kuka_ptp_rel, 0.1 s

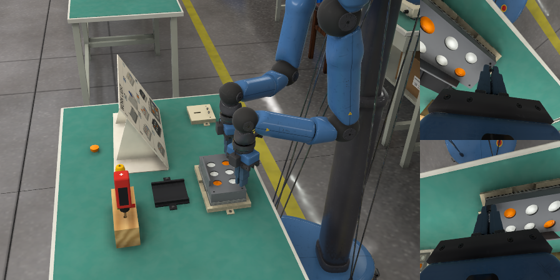R joints -47 5 99 0 -104 38, 345 65 81, 0 0 -100, -16 99 0, 8. L joints 9 -17 125 0 -107 30, 320 254 99, 0 -1 -100, -63 77 -1, 8. Torso joints 756. Base. Camera 486 1501 1089, -4 -83 -56, -100 5 1

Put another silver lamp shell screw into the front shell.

R: PTP_REL {A1 0.02, A2 -0.04, A3 -0.58, A4 0.00, A5 0.62, A6 -0.02}
R: GRIP(0.0)
L: GRIP(0.2)
